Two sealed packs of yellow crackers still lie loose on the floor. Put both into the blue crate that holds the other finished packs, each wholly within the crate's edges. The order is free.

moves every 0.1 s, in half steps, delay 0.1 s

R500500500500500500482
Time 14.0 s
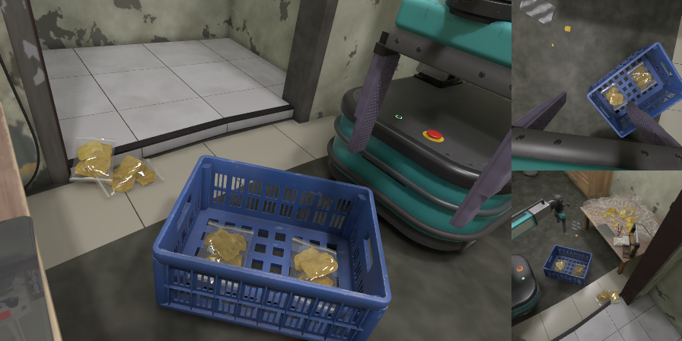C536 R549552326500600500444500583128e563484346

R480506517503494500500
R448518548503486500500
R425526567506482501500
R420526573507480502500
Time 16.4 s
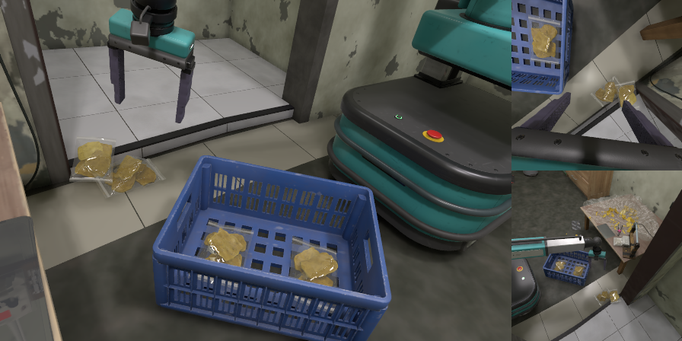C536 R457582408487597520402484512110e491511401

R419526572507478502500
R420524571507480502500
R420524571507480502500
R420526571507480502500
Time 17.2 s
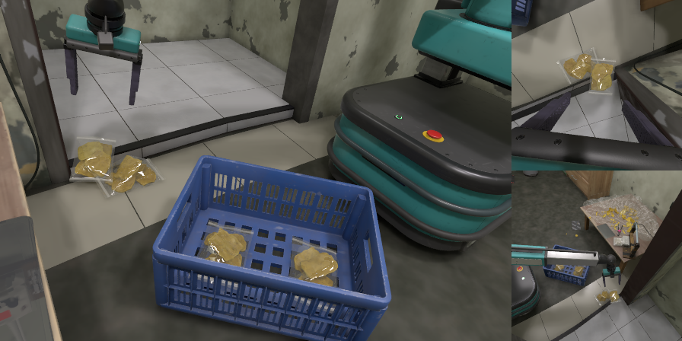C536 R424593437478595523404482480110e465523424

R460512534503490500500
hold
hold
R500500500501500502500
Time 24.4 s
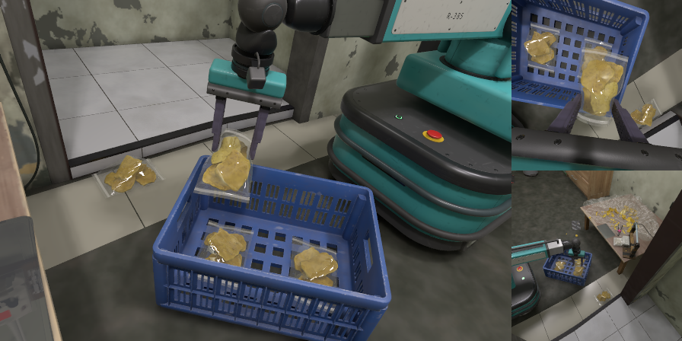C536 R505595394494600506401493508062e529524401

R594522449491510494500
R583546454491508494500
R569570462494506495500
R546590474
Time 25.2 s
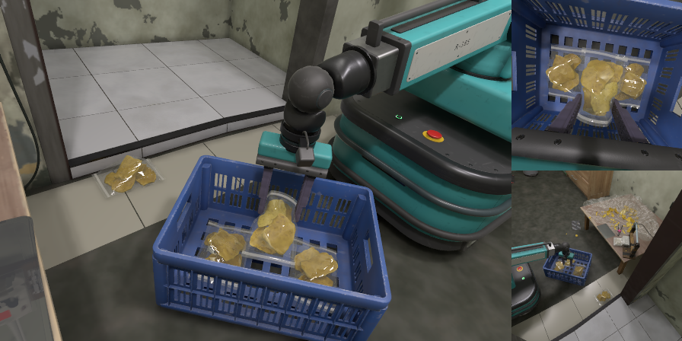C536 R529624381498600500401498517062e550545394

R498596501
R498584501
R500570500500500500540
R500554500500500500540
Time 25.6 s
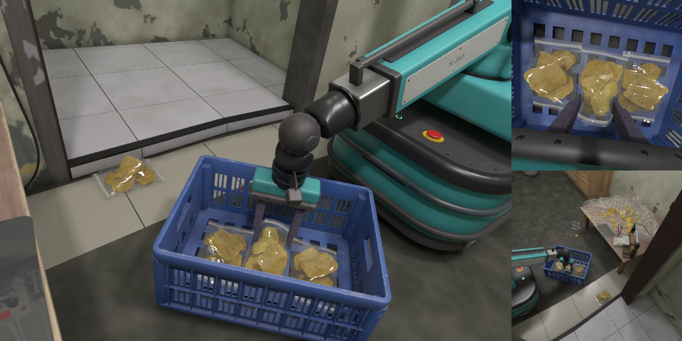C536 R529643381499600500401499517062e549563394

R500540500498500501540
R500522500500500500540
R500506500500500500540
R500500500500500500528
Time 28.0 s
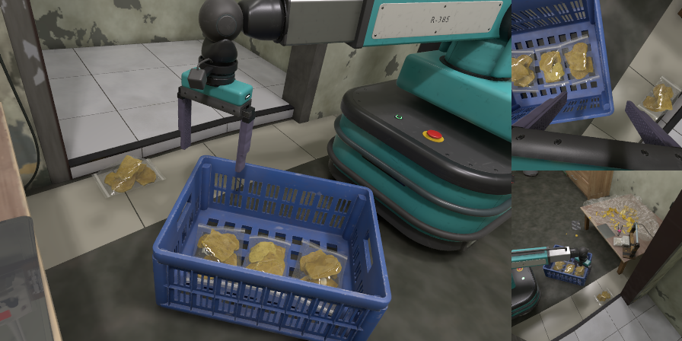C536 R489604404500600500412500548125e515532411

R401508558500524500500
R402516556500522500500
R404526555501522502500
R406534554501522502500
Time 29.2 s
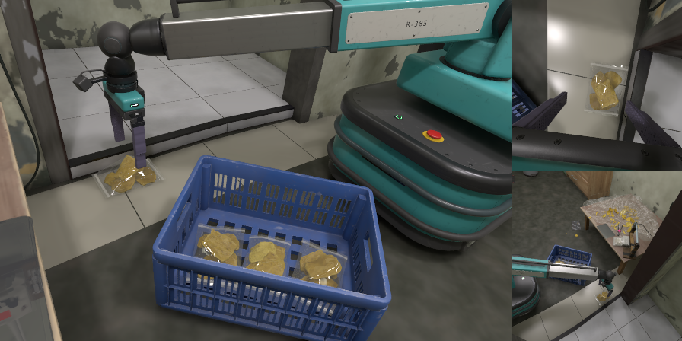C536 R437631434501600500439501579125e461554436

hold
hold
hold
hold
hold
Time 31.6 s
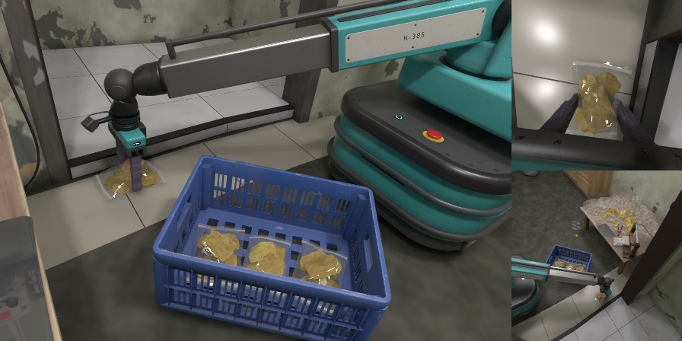C536 R435654436498600503439497579074e460576437

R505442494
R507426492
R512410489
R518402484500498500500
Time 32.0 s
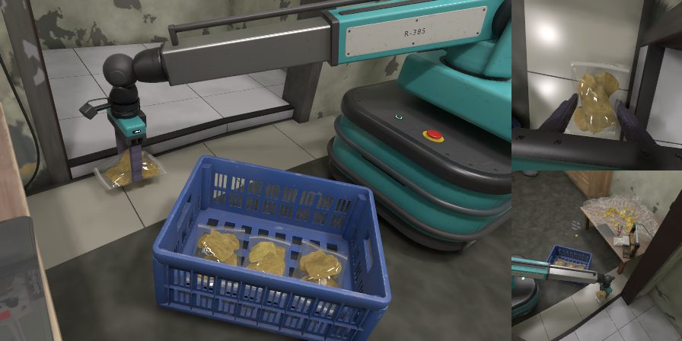C536 R436643435498600502439497580078e462567436

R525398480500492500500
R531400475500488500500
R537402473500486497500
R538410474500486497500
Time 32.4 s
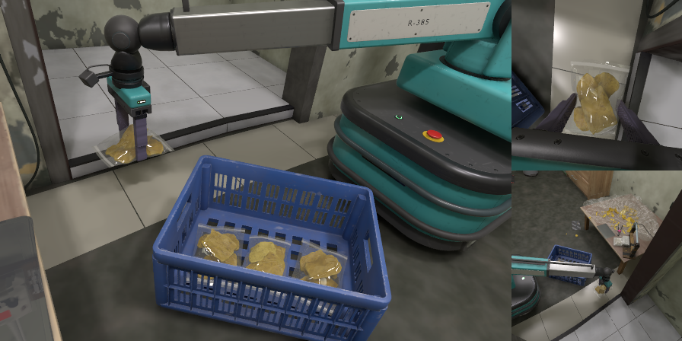C536 R441622431497600502436497577083e467548432

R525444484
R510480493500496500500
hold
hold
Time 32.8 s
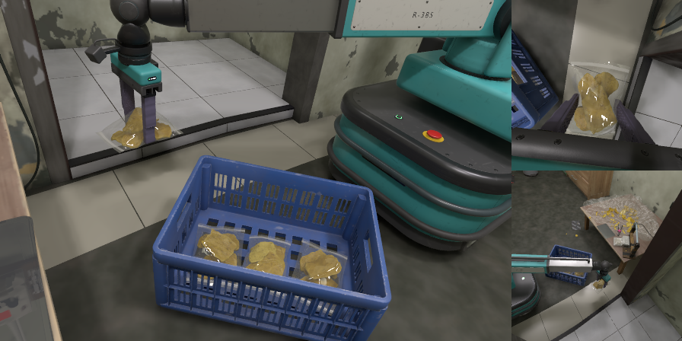C536 R447609427498600502431497572074e473537429

hold
R537488476500492500500
R572478450500484500500
R591476438500480500500
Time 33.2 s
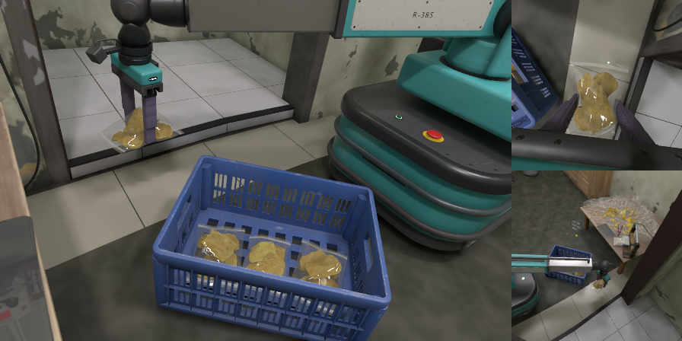C536 R449609425498600502429497570074e475536428

R590482440499480498500
R591488438499480498500
R593494437499480498500
R593498437499478498500
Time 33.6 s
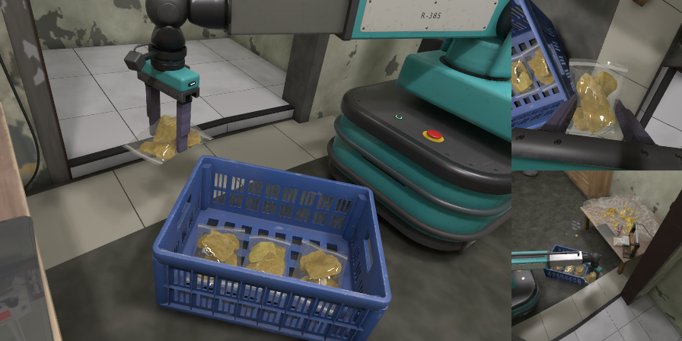C536 R468604412498600502420497559074e494533417

R590500437499478498500
R590500437500480500500
R591500438500480500500
R591500438499478498500
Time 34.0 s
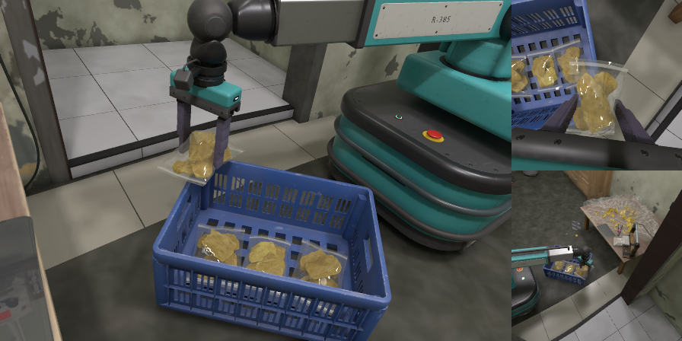C536 R488604399497600501411497546074e513532407

R593500437499478498500
R592502436499478498500
R591506438499478498500
R586524442499478498500
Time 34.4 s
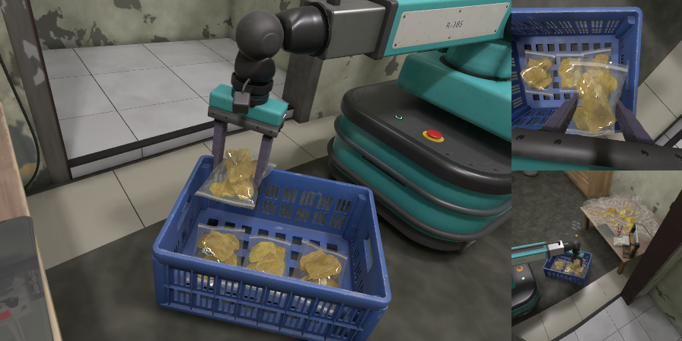C536 R507604386497600501405497531074e531532397

R580544447499478498500
R563570457500484497500
R544588468
R524598482
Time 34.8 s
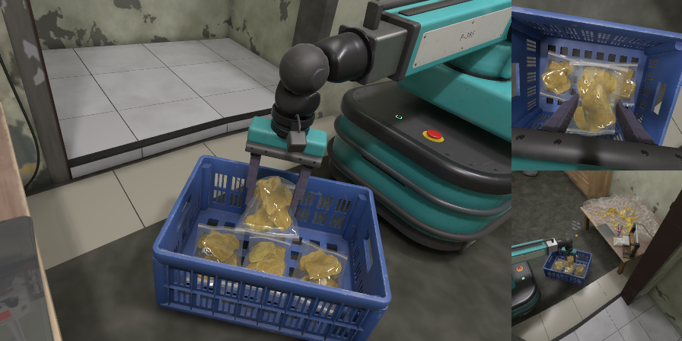C536 R524613375498600501401498517074e546540388

R510594493497500500500
R503584498
R500572500500500500540
R500556500500500500540
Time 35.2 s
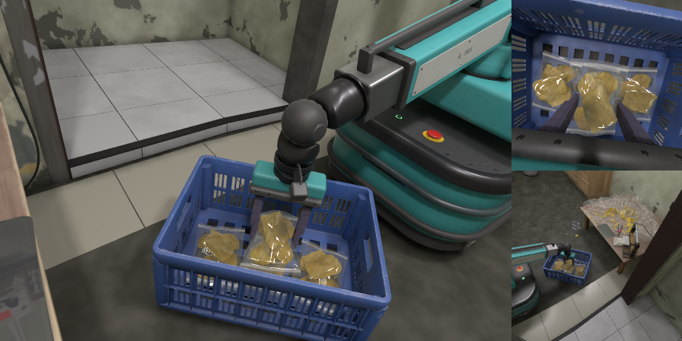C536 R527633372498600500401498516074e548556386

R499540498500500500540
R500520500500500500538
R500506500
hold
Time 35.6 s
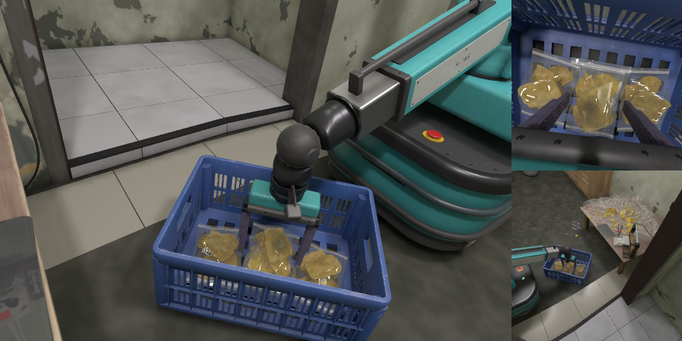C536 R527642372498600500401498516114e547564386

hold
hold
hold
R500480500
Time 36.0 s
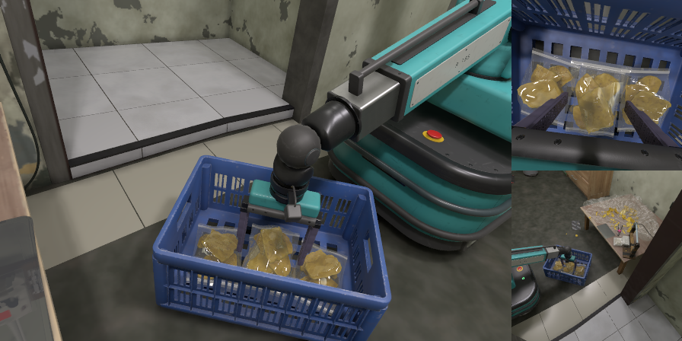C536 R527642372498600500401498516121e547564386

R500456500
R498436501
R500424500
R500410500
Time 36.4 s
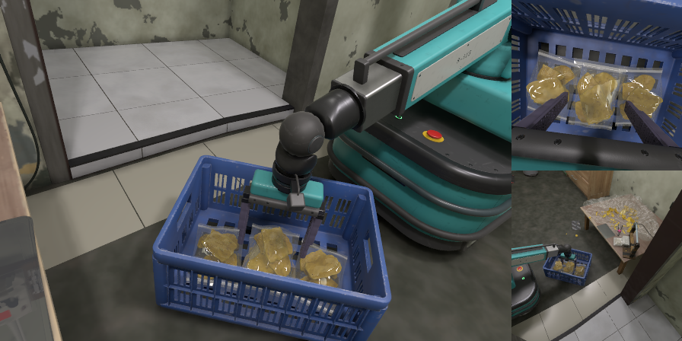C536 R527634372498600500401498516121e548557386

R500402500
R498398501
R500396500
R500396500
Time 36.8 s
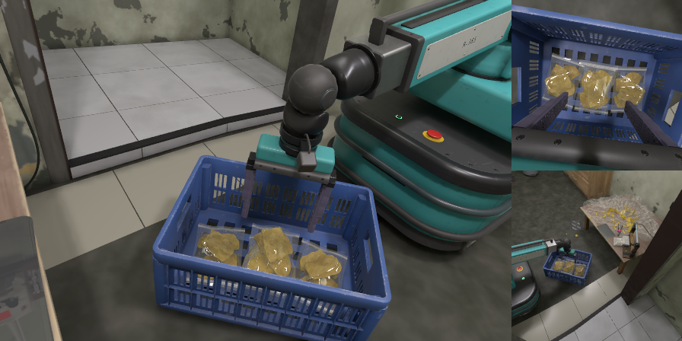C536 R527614373498600500401498516121e548540387

R500404500
R500440500
R500478500
hold
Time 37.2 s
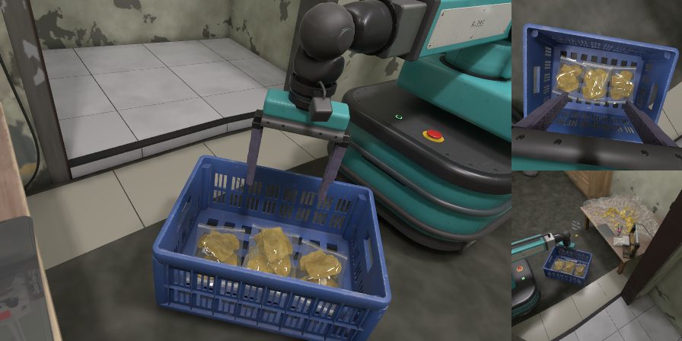C536 R527596373498600500401498516121e549525387

hold
hold
hold
hold
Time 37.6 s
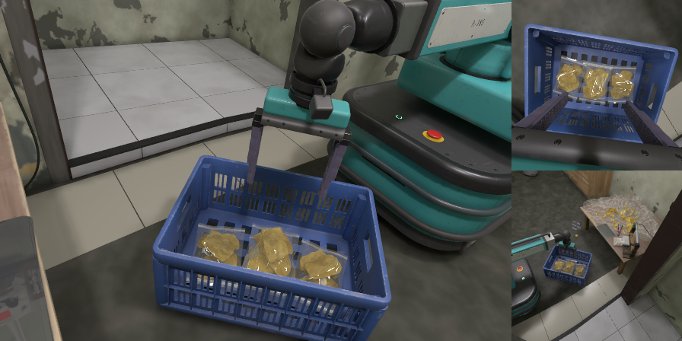C536 R527595373498600500401498516121e549525387

hold
hold
hold
hold
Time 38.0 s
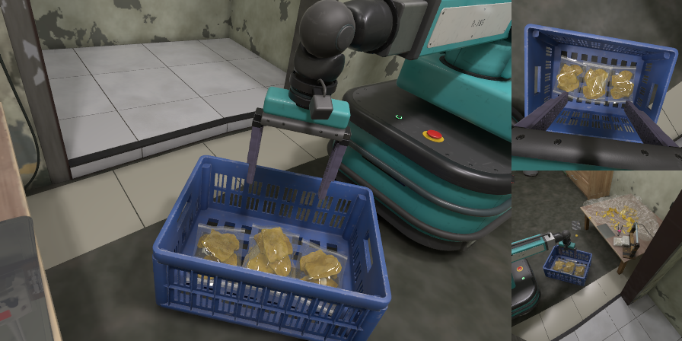C536 R527595373498600500401498516121e549525387

done
